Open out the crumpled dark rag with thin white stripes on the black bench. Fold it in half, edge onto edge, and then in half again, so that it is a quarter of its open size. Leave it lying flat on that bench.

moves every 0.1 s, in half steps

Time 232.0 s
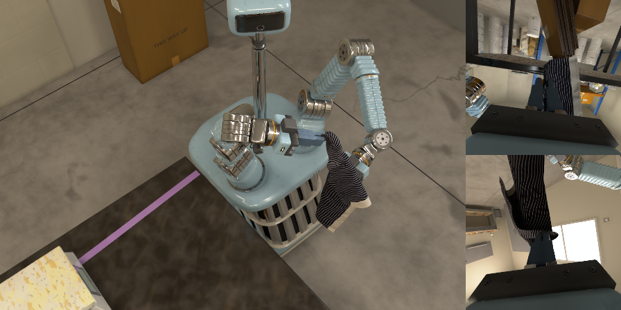C553 R543767467592537510490500599003e481812505 L556847478428517433568501427010e587808592

hold
L500498502500500500497
hold
hold
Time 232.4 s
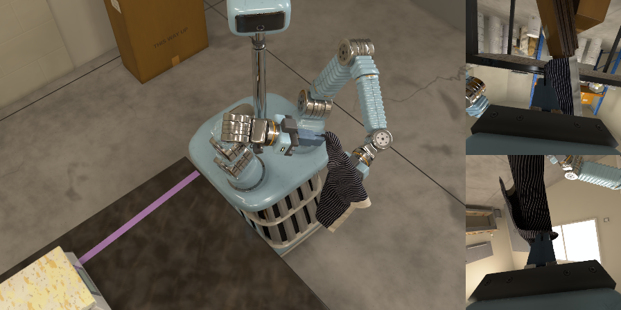C553 R543767467592537510490500599003e481812505 L556847478428517433568501427002e587808592

hold
hold
hold
hold
hold
L500496504
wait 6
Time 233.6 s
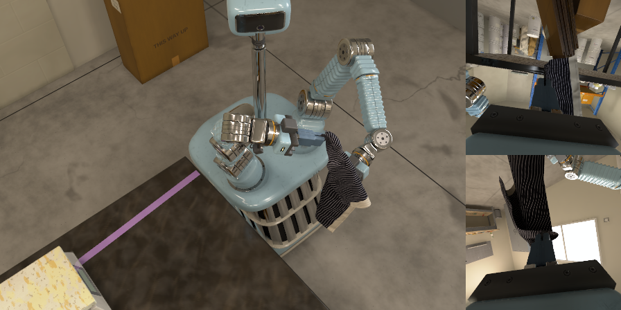C553 R543767467592537510490500599003e481812505 L556847479428517433568501427002e587808592

R488492492500514498500 L502490502500496500500
R475490479500530498500 L502482502498492500500
R461488473498540498500 L500476504498490498500
R459490469498542500500 L498476504500490498500
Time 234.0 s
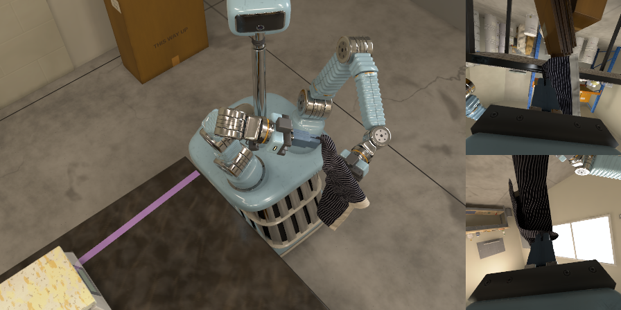C553 R539766464593536496505500600003e472808513 L556844479430517430571500429002e587807595

R459490467498542500500 L500476502500488500500
R459488469498542498500 L500476502500488500500
R459488469498540496500 L498476500500488500500
R459490467498540496500 L496476498500490500500
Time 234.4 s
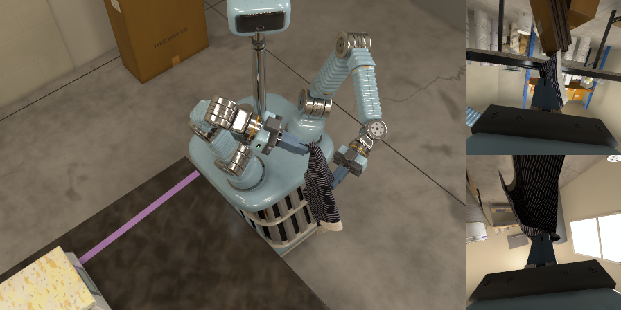C553 R531765457589535470532500595003e463807520 L556840479436518425576500435002e586806599

R459490465498540496500 L494474494498488500500
R457490467496540496500 L492472492498488500500
R455490466494540494500 L486472490500488500500
R453490466494540494500 L484472487500490500500
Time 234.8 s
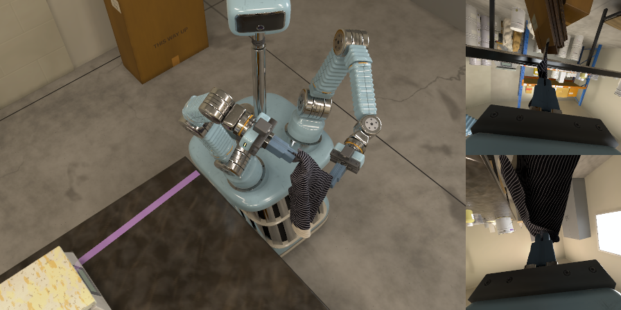C553 R523764450579532447556501583003e456807526 L555836477442517421581500441002e585806601

R453490464492540494500 L484472485500490500500
R453490462492540494500 L485470483500488500500
R451490464492540492500 L481470481500488500500
R447490462490540492500e479504517 L479466479498488500500
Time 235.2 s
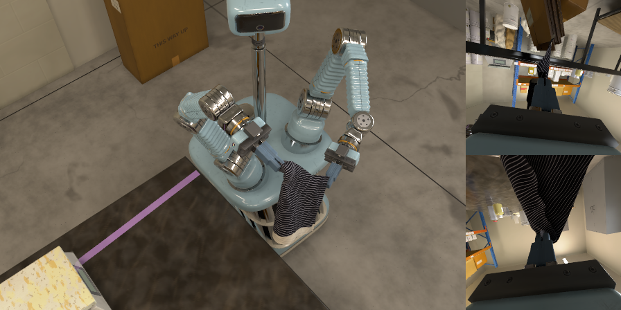C553 R514762442563526427575501566003e452808530 L551830473448518417585500447002e583805601

R443490460490540494500 L479462477498488500500
R439490458490538494500 L477458475498488502500
R434490452490540494500 L473452469496488502500
R426488449488540496500 L471446465496488502500e475496475
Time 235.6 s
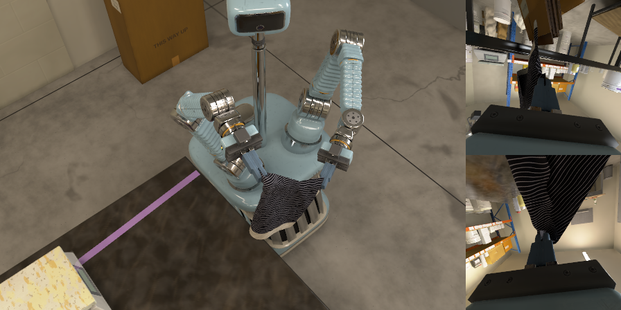C553 R502761434543518412590501544003e450808533 L546823467454516413589500454002e581805598

R420488445488540496500 L467442459494488502500
R414488441488540498500 L465436457494488502500
R414488439490542498500 L466434453494488502500
R412488439490542498500 L466432451494490502500
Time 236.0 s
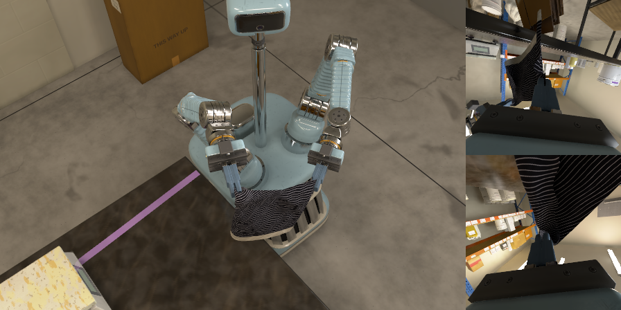C553 R486760422519512402598501519003e452808533 L539812458461513409592499460002e574805591

R410490441488540498500 L462434449494490504500
R406492441488538498500 L458438449492490504500
R408494441490536500504 L452442446492490504500
R406496441492536500500 L450448440492490504500
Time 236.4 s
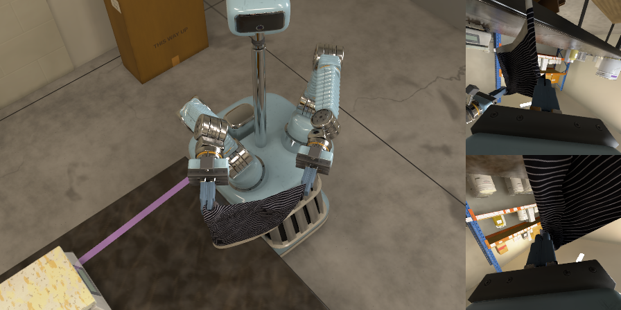C553 R469759410494505400600500494004e456807528 L531800447466509406594500466002e561806581

R404498441492534500500 L442454436490490504500
R402500441492532500500 L440458436490492502500
R400502439494530502504 L438458434490494504500
R408502445494528502500 L442462438490494504500
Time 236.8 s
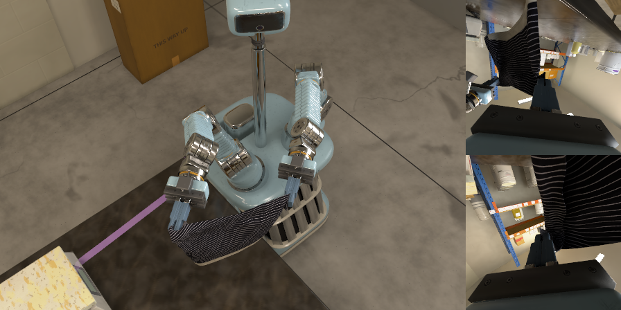C553 R450760398474501403597500474004e461809517 L518792434470503405596500470002e545813567

R439500464496520502500 L459476461
R474496487 L484488487
L504492504
hold
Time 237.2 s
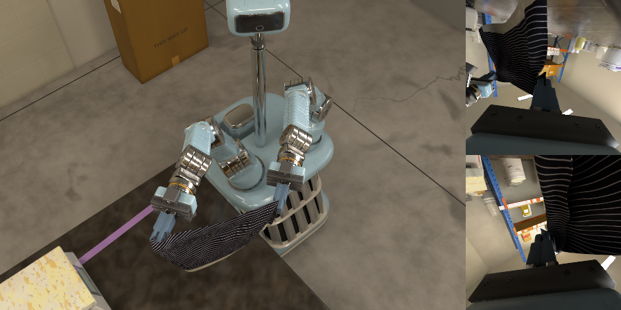C553 R442760393466499406594500466004e463811511 L512789429472500404596500472002e539820559

hold
hold
hold
hold
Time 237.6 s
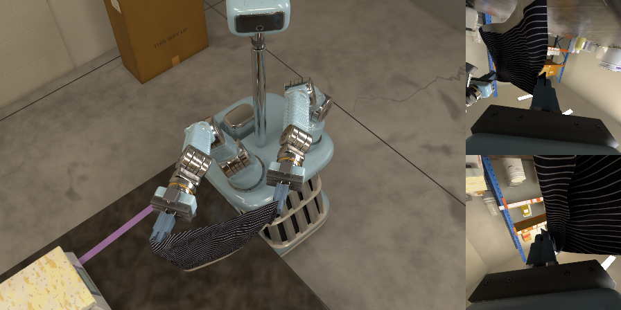C553 R442761393466500406594500466004e463811511 L512789429472500404596500472002e539820559

hold
hold
hold
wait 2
R500496504500500502500
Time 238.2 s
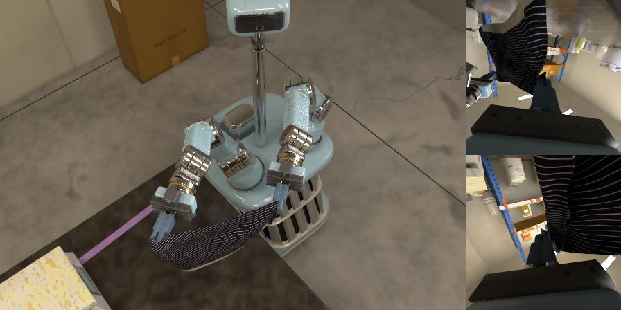C553 R442761393466500406594500466004e463811511 L512789429472500404596500472002e539820559

R504498504504500512500
R506498506509498526500
R510498506511498534500
R510500506513498536500
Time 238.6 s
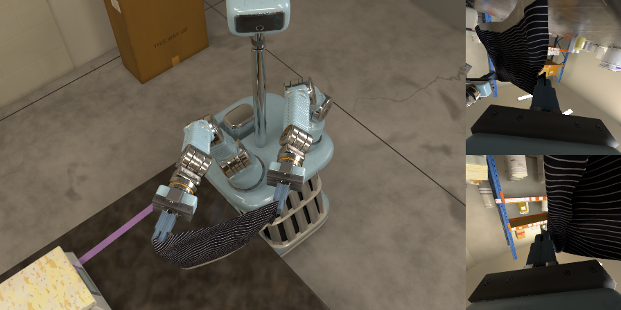C553 R443761394468499405593518468004e462810513 L512789429472500404596500472002e539820559

R512500506513496536500
R510500506513496538500
R508498506511496536500
R508498506511496536500
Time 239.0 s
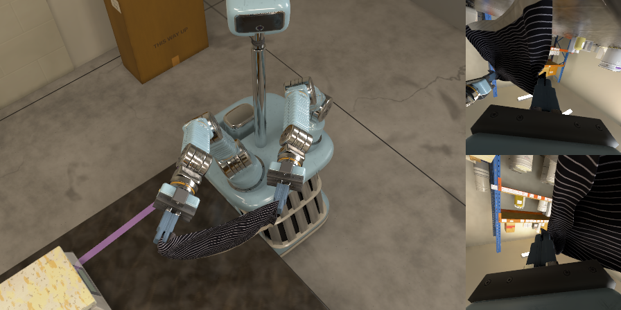C553 R444761394470499405586543473003e461810514 L512789429472500404596500472002e539820559

R508498504511496538500
R506498504511496538500
R504496504511496538500
R502496504511496536500
